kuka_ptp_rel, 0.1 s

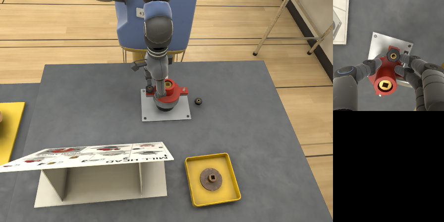R joints 135 20 -109 120 -66 35 -8, 575 16 124, 0 0 -100, -95 -30 0, 35, tips 0 -28 176, 15 34 179, -15 26 178. Torso joints 455. Base. Camera 1050 9 763, -51 6 -86, 0 100 7

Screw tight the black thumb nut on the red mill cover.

PTP_REL {A1 0.18, A2 0.98, A3 0.19, A4 1.08, A5 -0.19, A6 -0.02, A7 0.14}
GRIP(30.3)
SET_index({index_x 0.0, index_y -1.4, index_z -0.4})
SET_middle({middle_x 0.0, middle_y 2.0, middle_z 1.4})
SET_base({forward 0.2, left 0.2, turn_left 0.06})
